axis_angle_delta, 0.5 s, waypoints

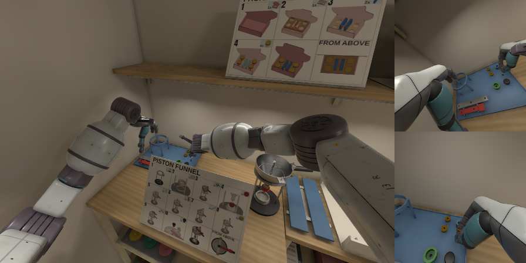R 880 116 79, 18 39 -90, 93 -37 3, 1, tips 21 43 153, 24 74 155, 9 54 81. L 780 331 227, 0 7 -100, -100 3 1, 119, tips 22 30 142, 30 -146 143, 5 -146 144. Base. Camera 140 10 695, 85 9 -52, 10 -99 0

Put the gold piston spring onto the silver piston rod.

right position: -8.0 -13.2 11.3; rotation: 0.01 0.05 -1.00 5.6; thumb: 0.1 0.6 -0.2; index: 0.1 -0.6 -0.2; middle: 0.0 0.0 0.0
left position: 0.0 0.0 0.0; thumb: -0.1 0.0 0.0; index: 0.0 0.0 0.0; middle: 0.0 0.0 0.0
base: 0.0 0.0 0.0
